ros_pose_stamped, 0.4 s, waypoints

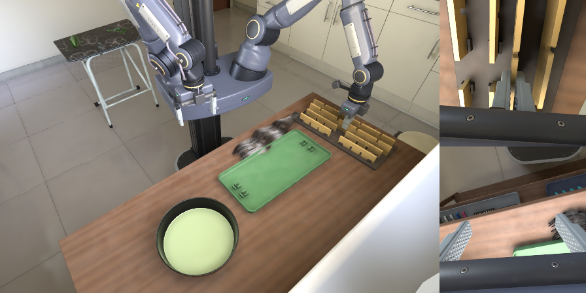R 279 -199 163, 0 0 -100, 0 100 0, 110. L 483 324 43, 0 -1 -100, -21 98 -1, 5. Base. Camera 946 -443 748, -62 30 -72, 47 88 -4
right_pose: {position: {x: 0.2789, y: -0.1995, z: 0.1628}, orientation: {x: 0.000, y: -1.000, z: 0.000, w: 0.001}}
right_gripper: {position: 0.1100}
left_pose: {position: {x: 0.4827, y: 0.3240, z: 0.0434}, orientation: {x: 0.103, y: -0.995, z: 0.003, w: 0.002}}
left_gripper: {position: 0.0052}
base: {forward: 0.0000, left: 0.0000, turn_left: 0.000}

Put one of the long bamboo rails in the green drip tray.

right_pose: {position: {x: 0.2792, y: -0.1999, z: 0.1632}, orientation: {x: 0.000, y: -1.000, z: 0.000, w: 0.001}}
left_pose: {position: {x: 0.4819, y: 0.3095, z: 0.1005}, orientation: {x: 0.050, y: -0.999, z: 0.002, w: 0.001}}
left_gripper: {position: 0.0000}
base: {forward: 0.0004, left: -0.0002, turn_left: 0.000}
